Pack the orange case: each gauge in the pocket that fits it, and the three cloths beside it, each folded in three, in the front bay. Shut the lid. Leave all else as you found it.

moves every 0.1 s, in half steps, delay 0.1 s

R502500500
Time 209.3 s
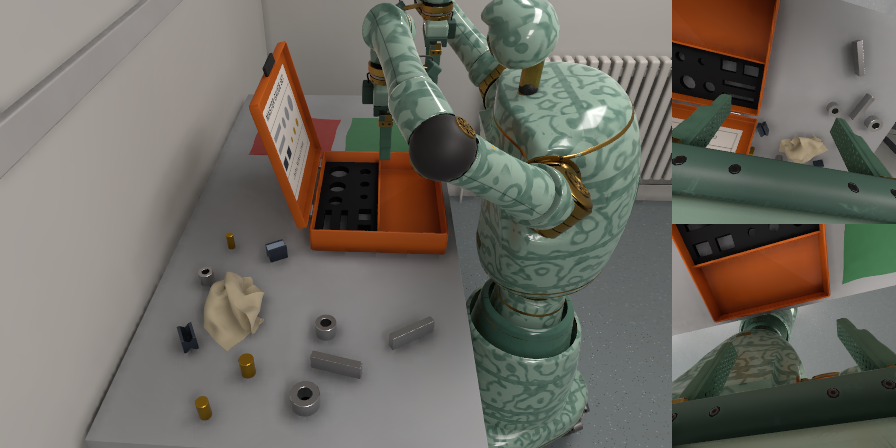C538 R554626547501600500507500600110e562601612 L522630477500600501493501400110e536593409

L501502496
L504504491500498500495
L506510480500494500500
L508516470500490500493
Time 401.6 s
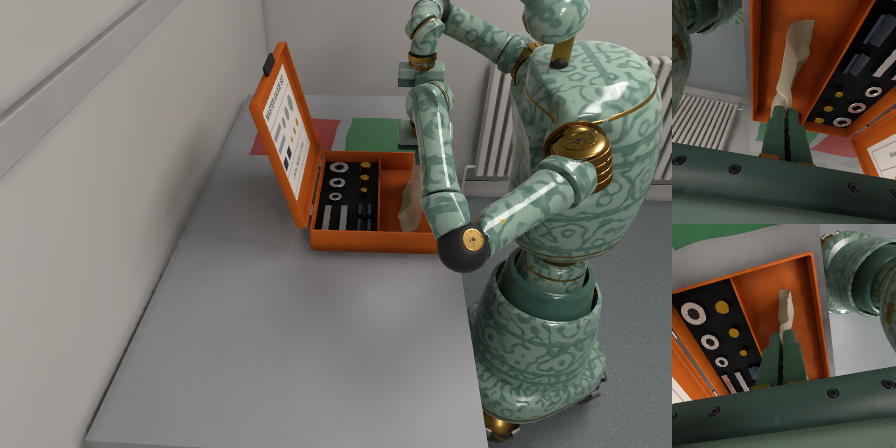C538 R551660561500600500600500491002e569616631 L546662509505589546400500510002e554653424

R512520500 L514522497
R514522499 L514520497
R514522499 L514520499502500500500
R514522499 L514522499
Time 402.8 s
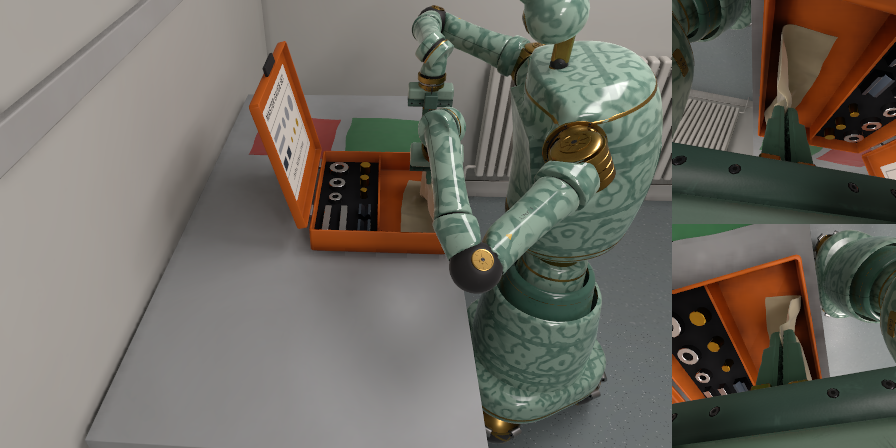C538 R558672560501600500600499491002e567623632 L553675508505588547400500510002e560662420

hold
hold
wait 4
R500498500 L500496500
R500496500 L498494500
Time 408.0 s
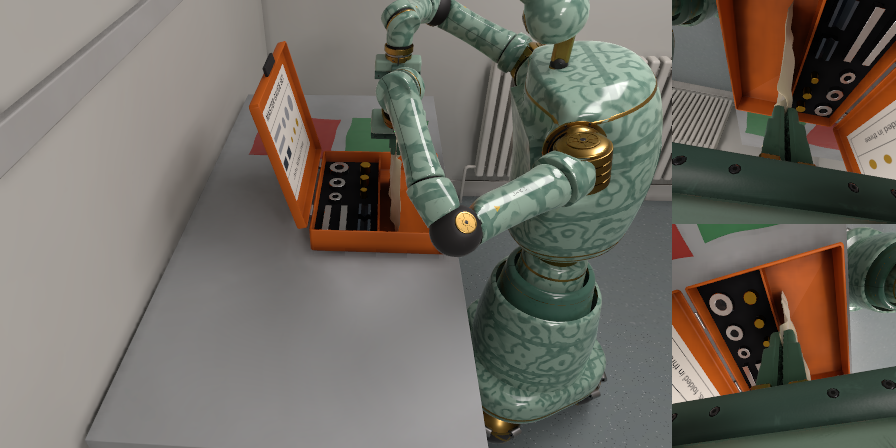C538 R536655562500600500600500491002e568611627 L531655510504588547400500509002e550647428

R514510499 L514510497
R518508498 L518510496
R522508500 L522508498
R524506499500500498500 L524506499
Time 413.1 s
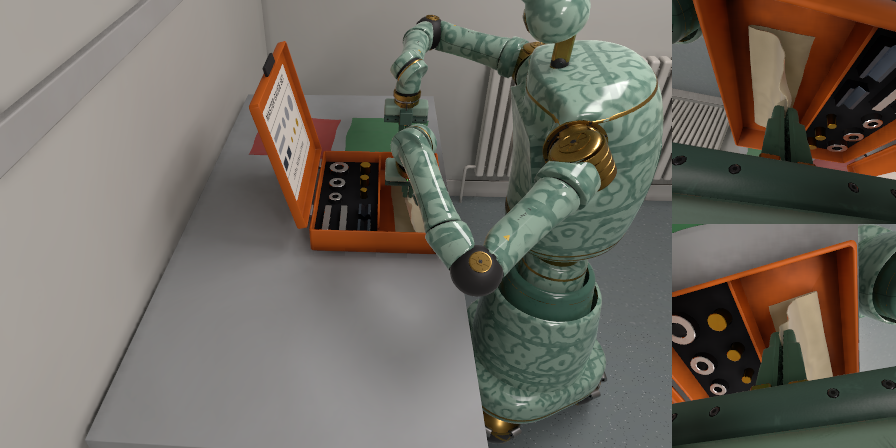C538 R543684562500600500600500491002e566630631 L539685509504588547400500509002e560665421

R486516501 L486516501
R486516501 L486516501
R486516501 L486516501
R486516501 L486516501
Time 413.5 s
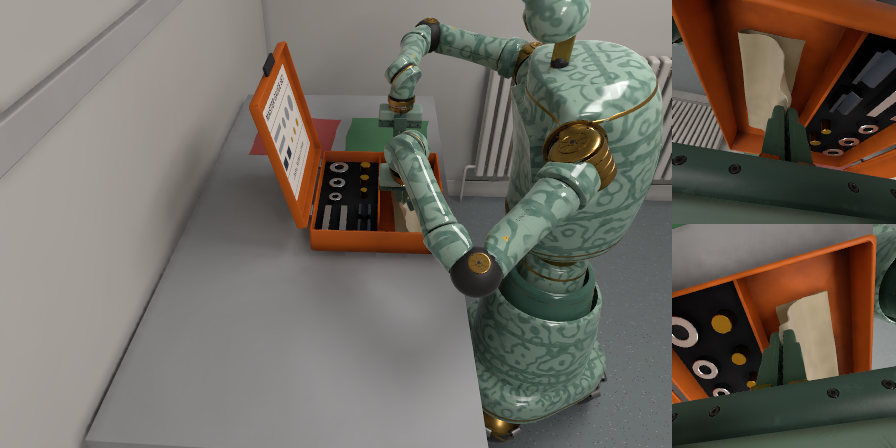C538 R539688562500600500600500491002e565631630 L536688509504588547400500509002e561666422

R484516501 L486516501
R486516501 L486516501
R486514501 L486514501
R488512500 L488512500
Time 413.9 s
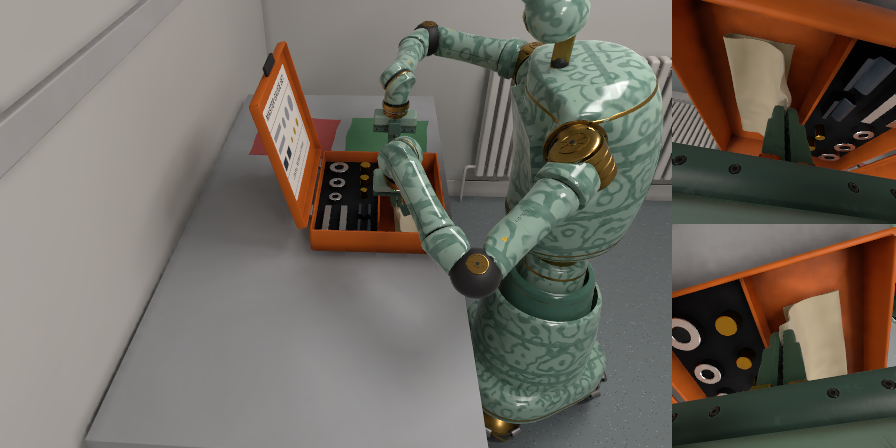C538 R536692563500600500600500491002e564633629 L533692509504588547400500509002e561667423

R490510502 L490510500
R494506501 L494506501
R498504500 L498504500
hold
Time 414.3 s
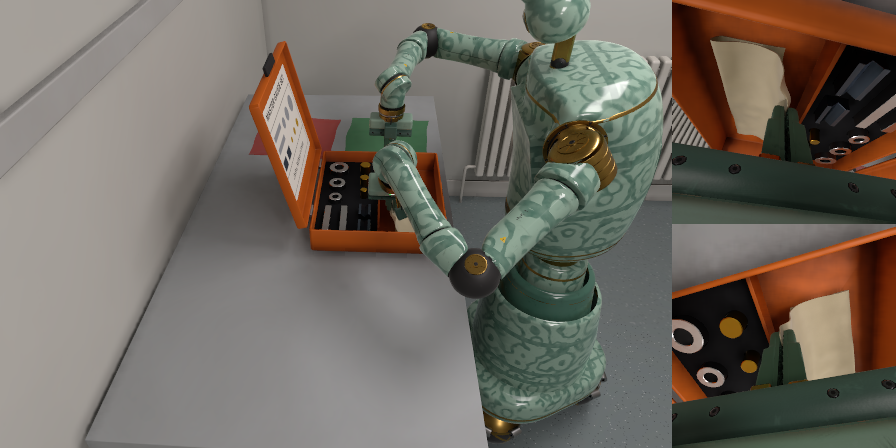C538 R534694563500600500600500491002e564635629 L530694510504588547400500509002e560668423

hold
R500498500 L500498500
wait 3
R504500499 L504500499
R506502499 L506502499
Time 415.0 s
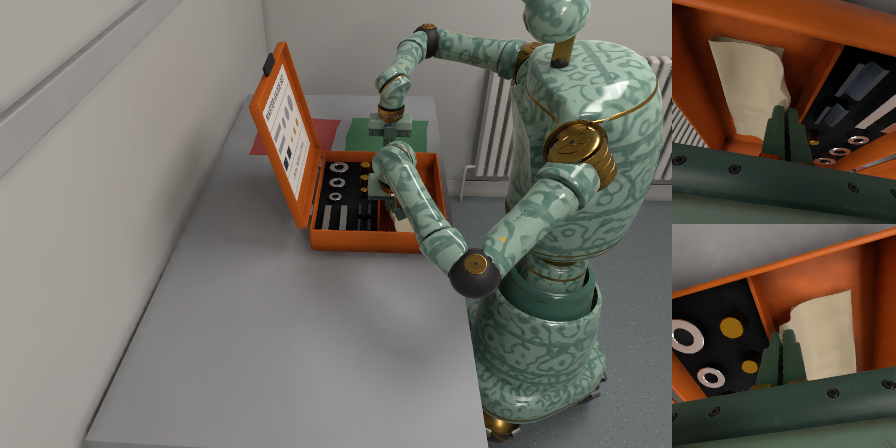C538 R533694563500600500600500491002e564635629 L530695510504588547400500509002e560668423

R508504498 L508504500
R512506500 L512504500
R514508499 L516506499
R518508500 L518508498
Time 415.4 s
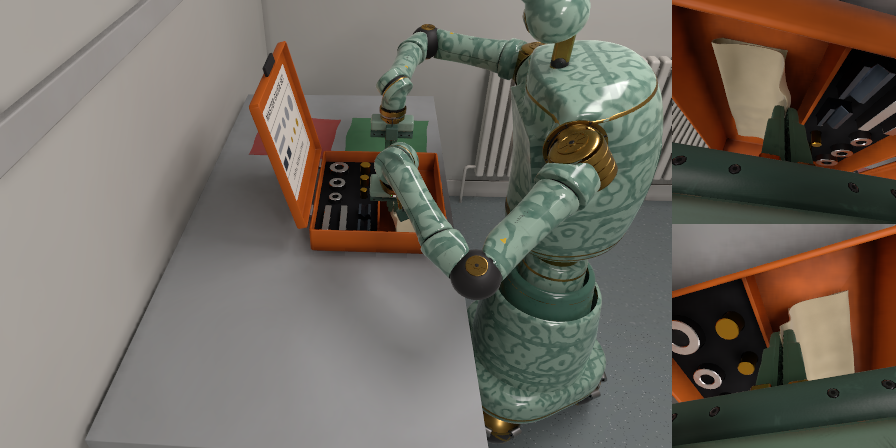C538 R535695563500600500600500491002e564635629 L532696509504588547400500509002e561669423

R518510500 L518510498
R518510498 L518510498
R518510498 L518510498
R518510498 L518510498
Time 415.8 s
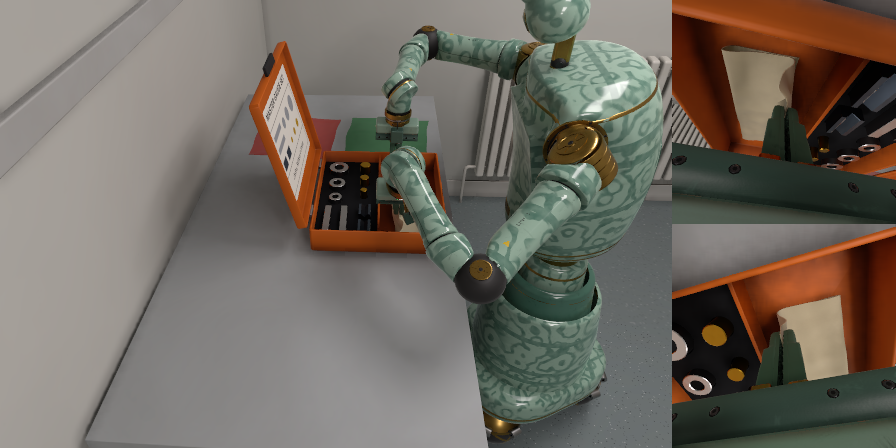C538 R538698562500600500600500491002e564637630 L535698509504588547400500509002e563670421

R518512500 L518510498
R518512498 L518510498
R516512499 L518512498
R516512499 L516512499
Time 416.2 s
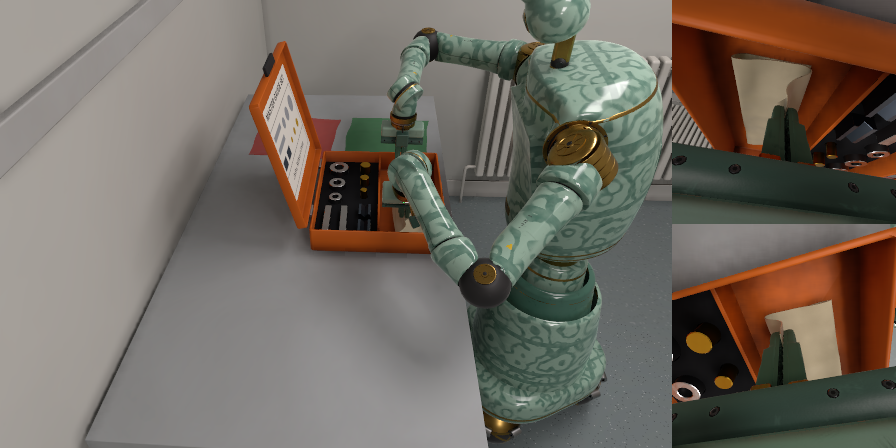C538 R542700562500600500600500491002e565638631 L539700509504588547400500509002e565671420

R516512499 L516512501
R516514499 L516512501
R516514499 L516514499
R516514499 L516514497
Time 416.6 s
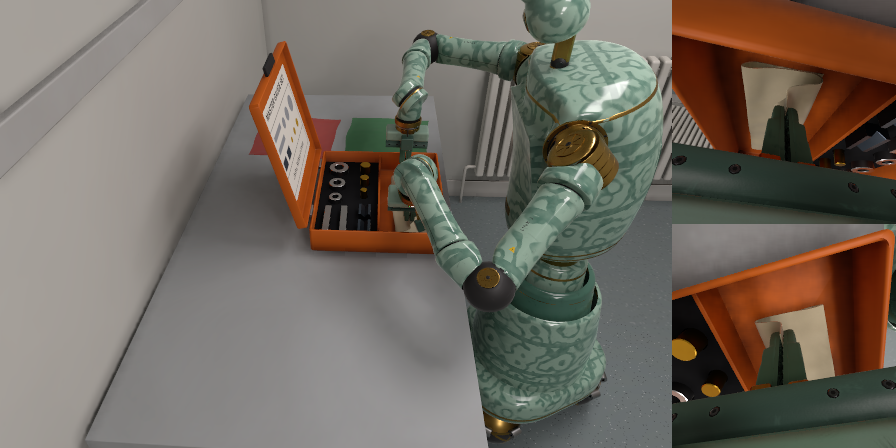C538 R545703562500600500600500491002e565640631 L542703509504588547400500509002e567673419

R514514499 L514514499
R514514499 L514514499
R512512500 L514512499
R512510500 L512510500
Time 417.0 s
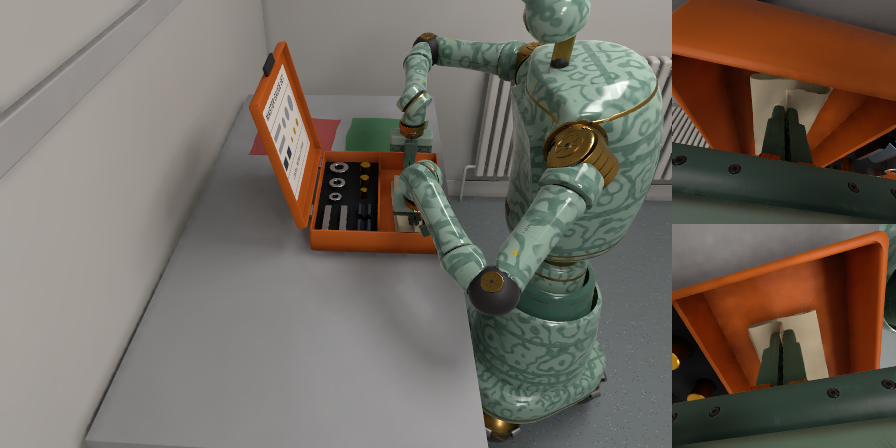C538 R548706562500600500600500491002e566642632 L545706508504588547400500509002e569674418

R508506500 L508506500
R504504499 L504504499
R502502500
R502500500
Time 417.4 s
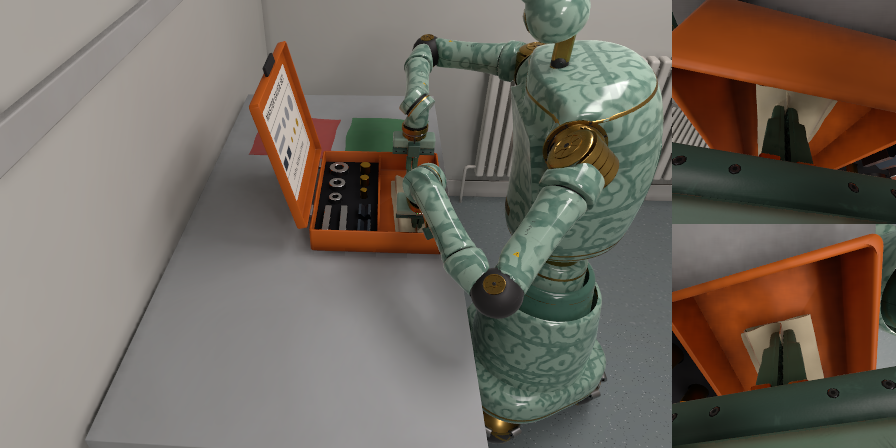C538 R550708562500600500600500491002e566644632 L547708508504588547400500509002e570675417

hold
hold
R500498500500500500518 L502498500500500500518
hold
hold
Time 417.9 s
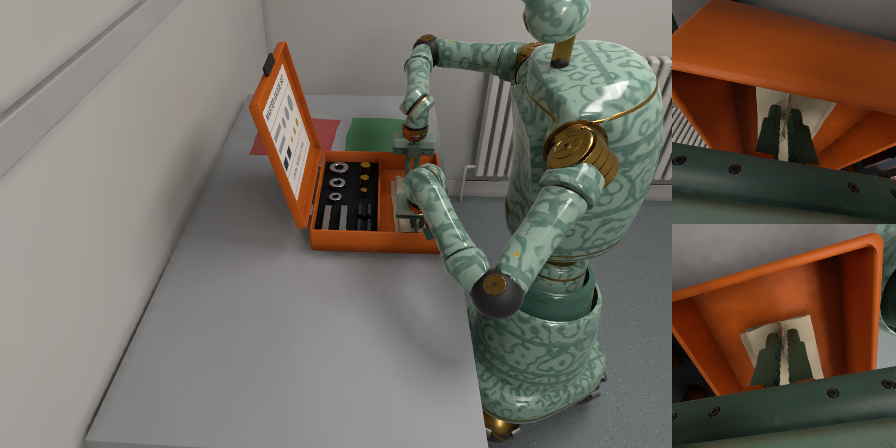C538 R550708562500600500600500491020e566644632 L547708508504588547400500509020e571675417

R502500500 L500500500
hold
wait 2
R502494500 L502494500
R504488499500500500505 L504488499500500500504
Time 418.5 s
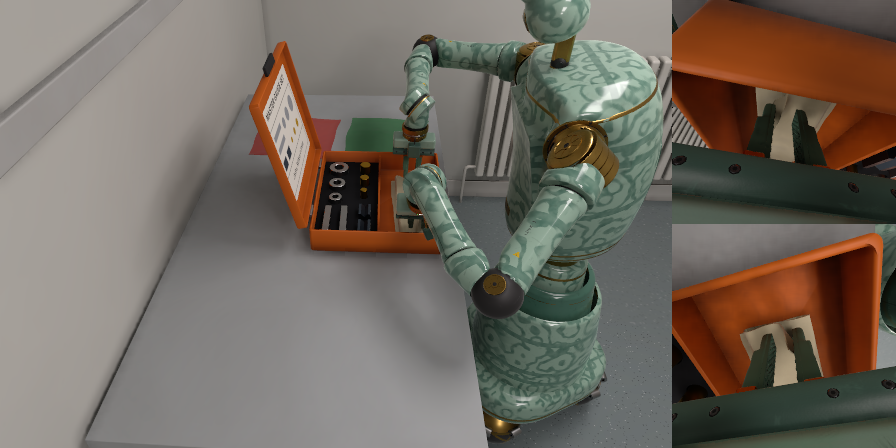C538 R550708561500600500600500491020e566644632 L547708508504588547400500509020e571675417

R508480500 L505480497
R510472500500500500503 L507472496500502500504
R512464500 L511466496498504500500
R514462499 L511464496496508501500
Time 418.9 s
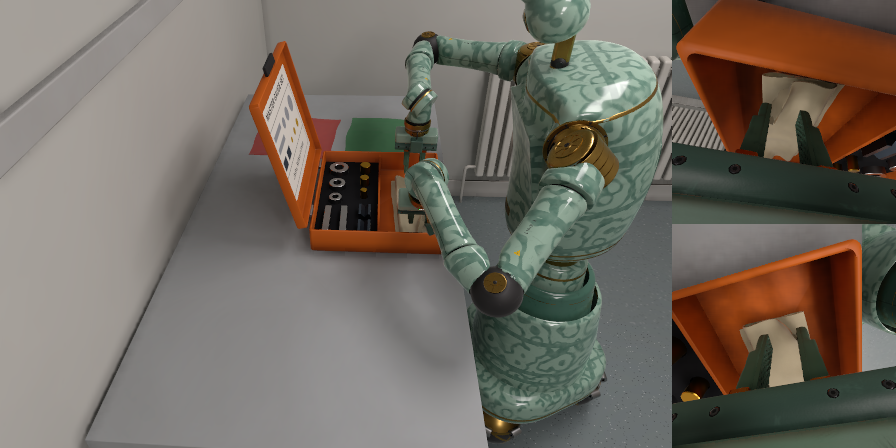C538 R551703561500600500600500491028e566642632 L548703508505588547401500510028e570674417

R512466500 L509468494493518504500
R510472500 L507472496487528505500
R508476500500498500500 L507476496485532505500
R508476498 L507476496485534505500
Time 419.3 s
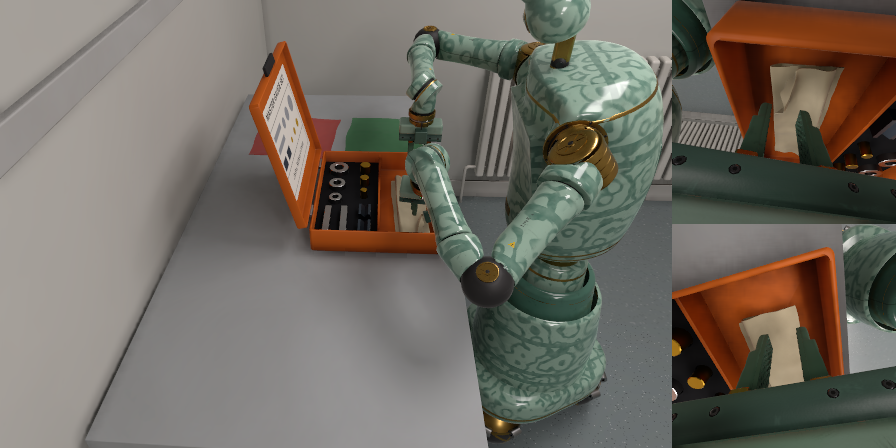C538 R554697561500600500600500491028e566638633 L550697507508592539403498524028e565669418

R510478498 L507476496485536507500
R510478498 L505476497483536508500
R508478500 L505478497483534506500
R506478501500498500500 L505478495485534505500
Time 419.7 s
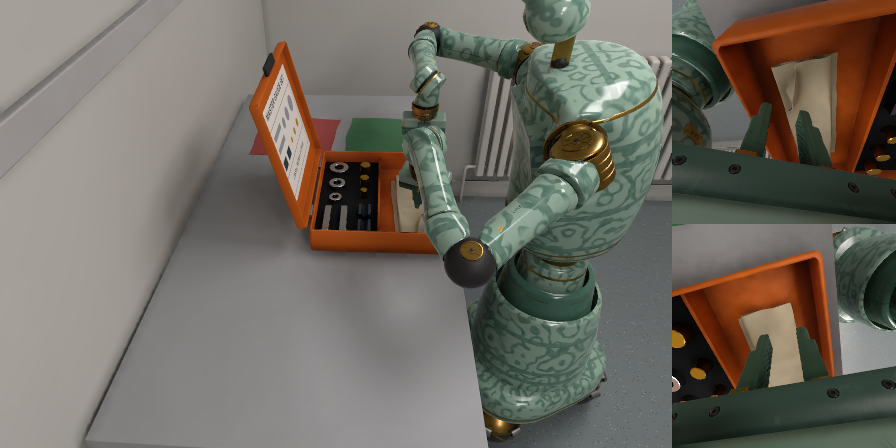C538 R555692561500600500600500492028e566635633 L551692506512596526413498548028e558661423

R506480501 L503480495487536507500
R506484499 L504484497491538508500
R506490499 L504488499495538507500
R506492499 L502492500497536507500
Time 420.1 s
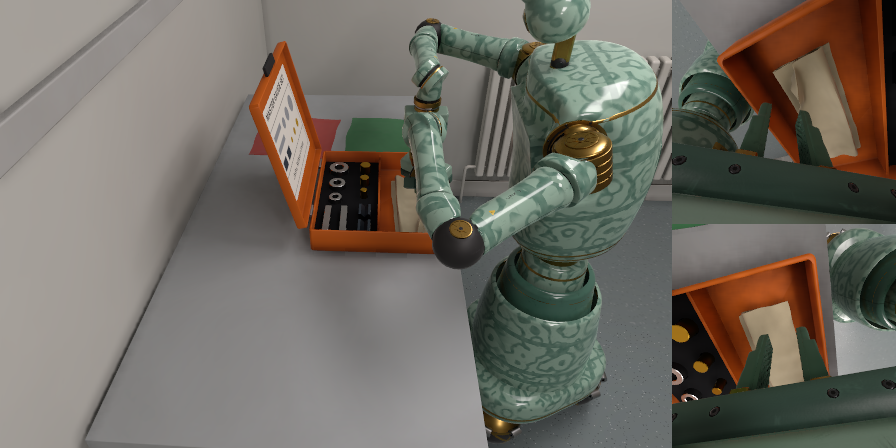C538 R556688561500600500600500492028e567633633 L552689505513598515429499570028e552653428

R504494499 L502494500497536507500
R504494499 L502494500497538507500
R504494499 L502494498497538507500
R504494499 L502494498497538507500
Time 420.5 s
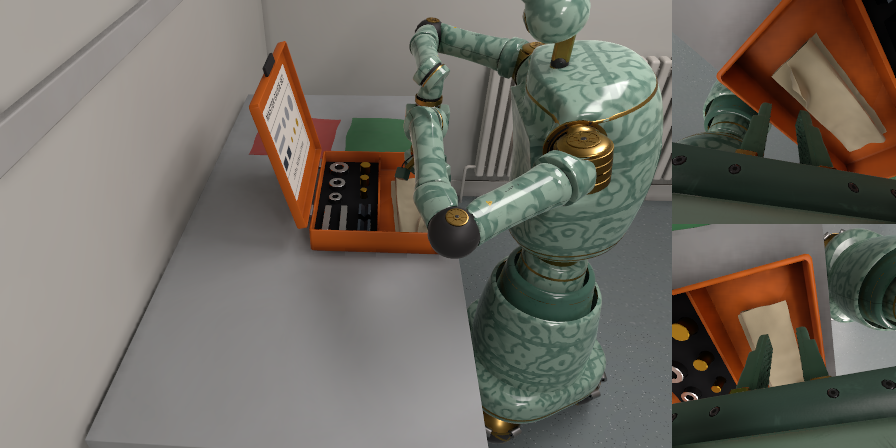C538 R557687561500600500600500492028e567632633 L552687505511599510450497587028e550649430

R504494499 L502494500499538506500
R504494499 L500492502499538506500
R504492499 L502494500497538507500
L502494500497538507500
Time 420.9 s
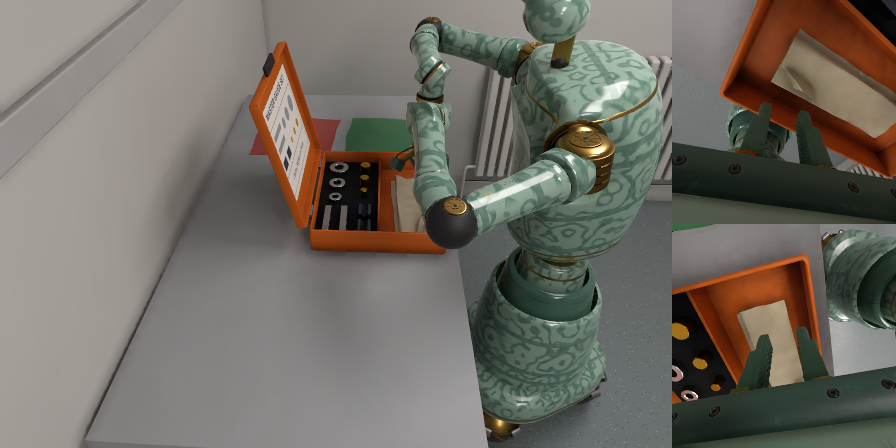C538 R558686561500600500600500492028e567631633 L552686505509599505476497597028e549645431

R502494500 L502494500499538506500
R504494499 L500494500499538506500
R504492499 L500494500498538509500
R504494499 L502492500498538509500
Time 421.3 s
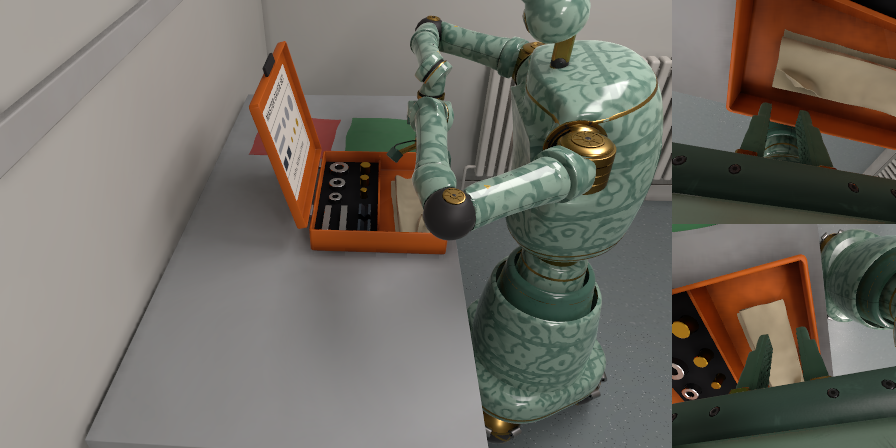C538 R558685561500600500600500492028e567631633 L552685505505600502504498600028e548641432

R504494499 L502492500499538506500
R504494499 L500494500499538504500
L500496500499538504500
R502498500 L502498500498538502500
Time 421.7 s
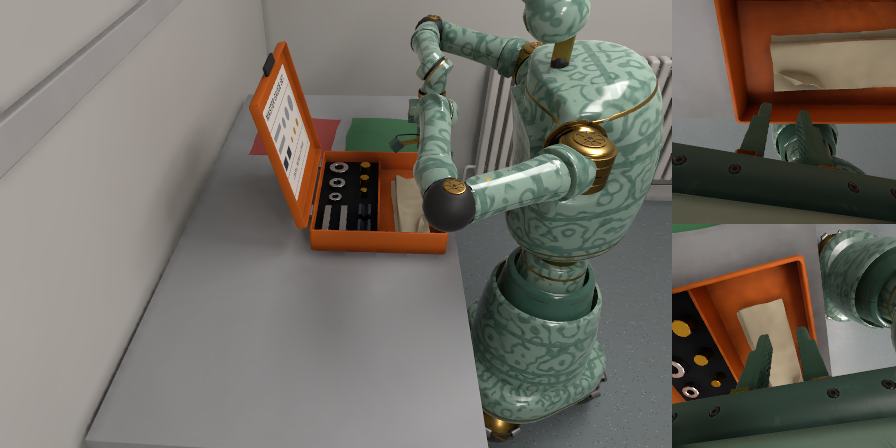C538 R558684561500600500600500492028e567630633 L552684505501600500532500595028e547637433

R504498499 L502498500500538502500
L500498500500538500500
L502498500500538500500
L502500500500538500500
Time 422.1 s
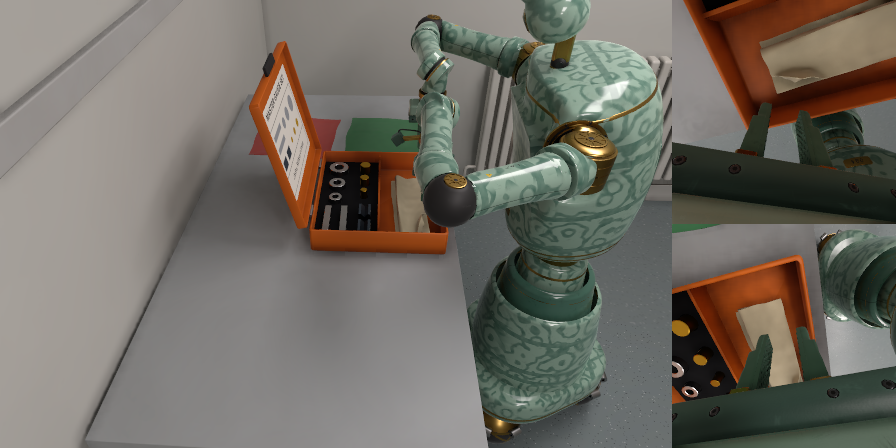C538 R559684560500600500600500492028e567630633 L552684505500600500557500582028e547634434

L502500500500538500500
R502500500 L500498500500538500500
L500498500500538500500
L502500500500538500500
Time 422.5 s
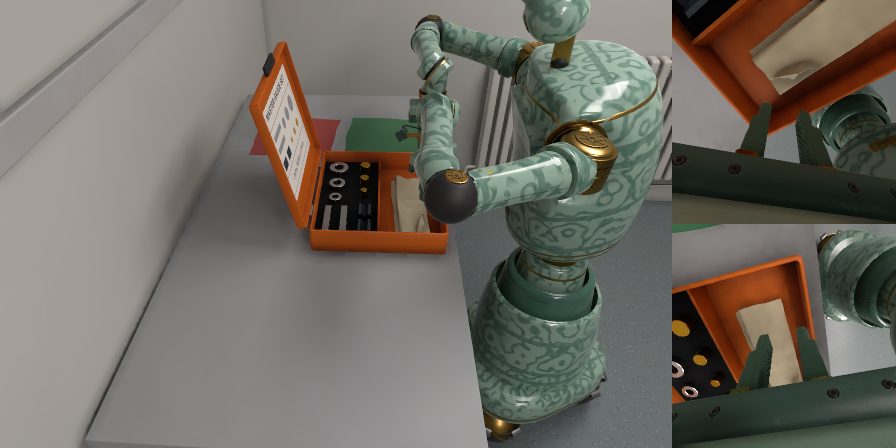C538 R559684560500600500600500492028e567630633 L552684505500600500578500563028e547632434

R502498500 L502500500500538500500
L502498500500538500500
L502498500500538500500
R504500499 L502498500500538500500
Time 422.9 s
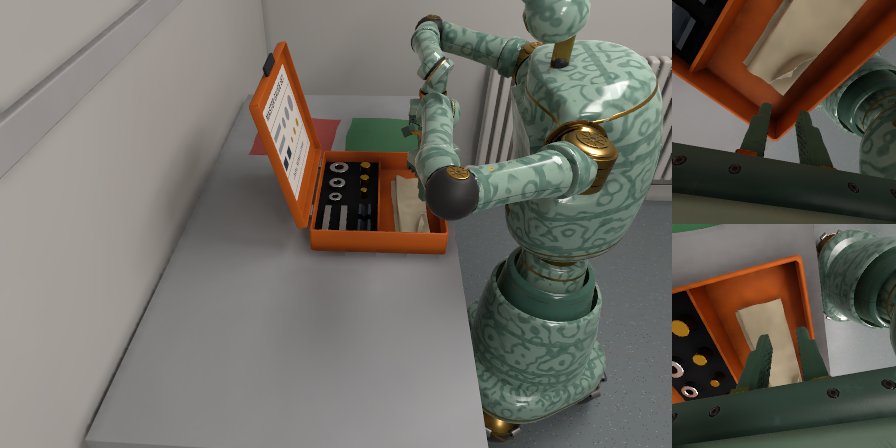C538 R559684560500600500600500492028e567630633 L552684505500600500592500539028e548630433

L502500500500538500500
L500500500500538500500
L500500500502534500500
L502498500500530500500
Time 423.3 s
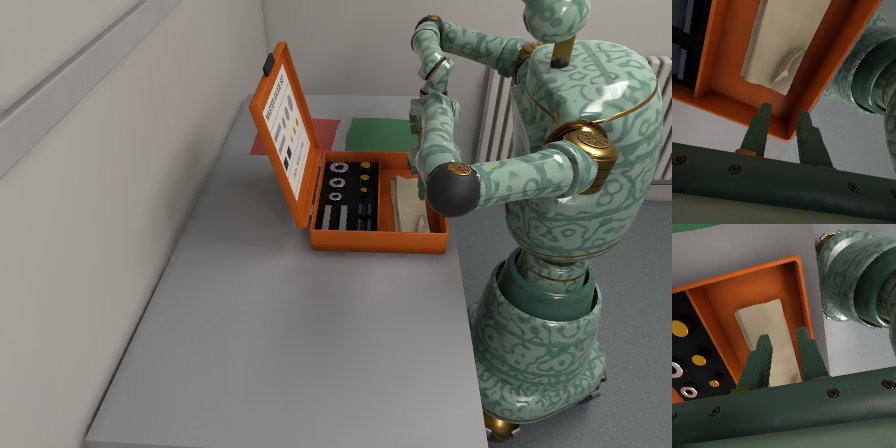C538 R559684560500600500600500492028e567630633 L552684505499600500599501512028e548629433

L502498500500524500500
L502498502500520500500
L500500500500514500500
L502500500500508500500
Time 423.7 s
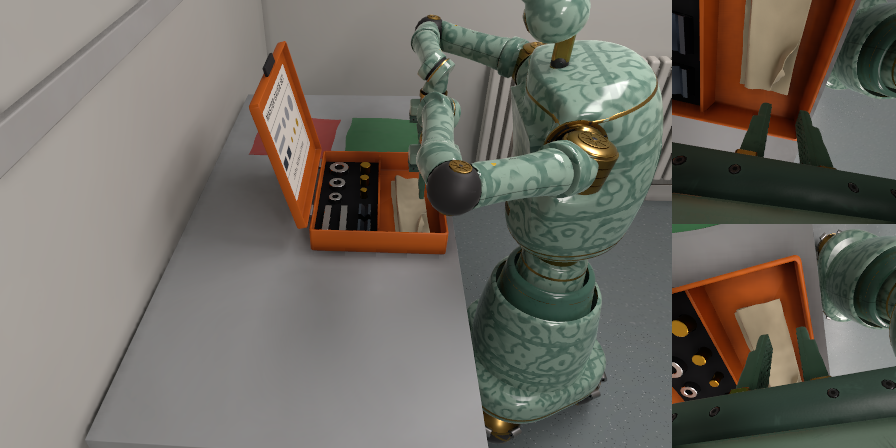C538 R559684560500600500600500492028e567630633 L552684505500600500600500495028e548627433

L502498500500504500500
hold
hold
L500500500
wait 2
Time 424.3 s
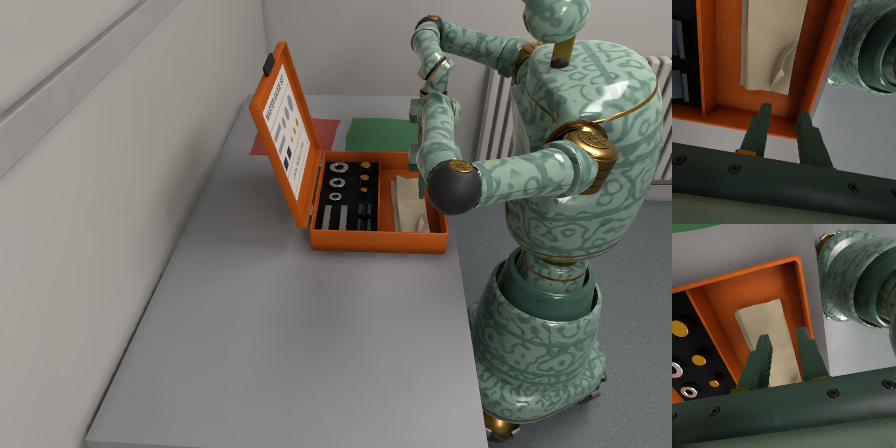C538 R559684560500600500600500492028e567630633 L552684505500600500600500492028e548627433

L500502502
L501506504
L500512508
L498518513
L497526517
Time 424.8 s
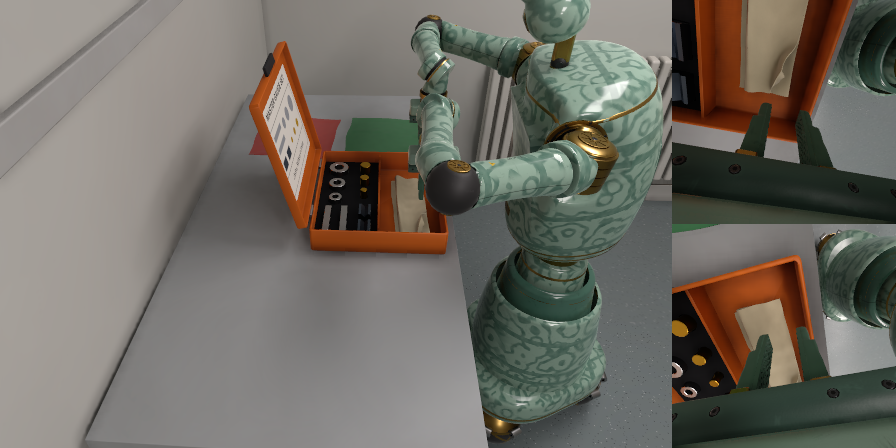C538 R559684560500600500600500492028e567630633 L552685506500600500600500492028e548628434

L496532521
L495536524
L495538526
L495538527
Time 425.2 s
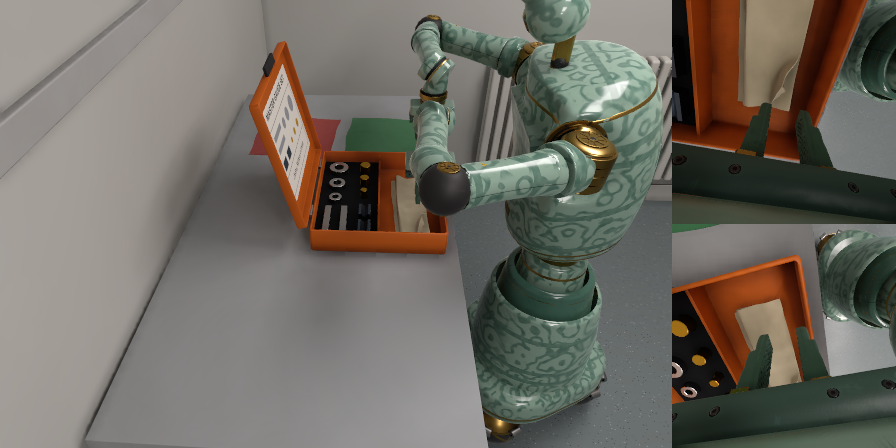C538 R559684560500600500600500492028e567630633 L551692510500600500600500492028e545632439

L495538526
L496538521
L499536516
L502532508
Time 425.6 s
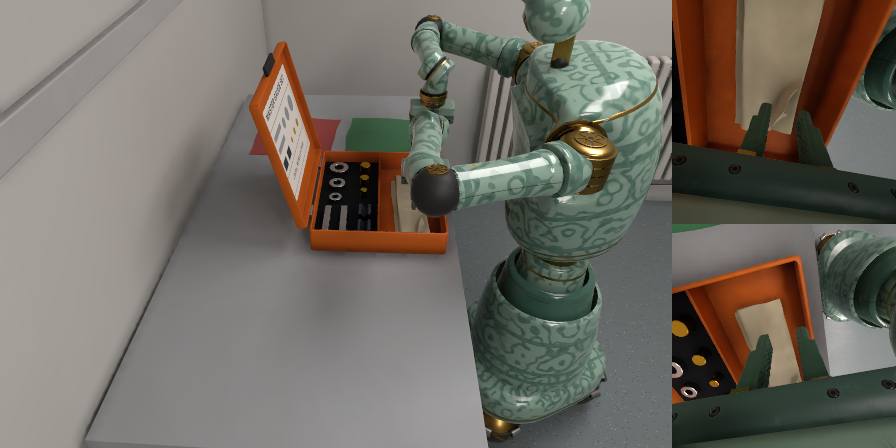C538 R559684560500600500600500492028e567630633 L550700515500600500600500492028e543637444

L500524502
L500518500
L502510500
L502504500
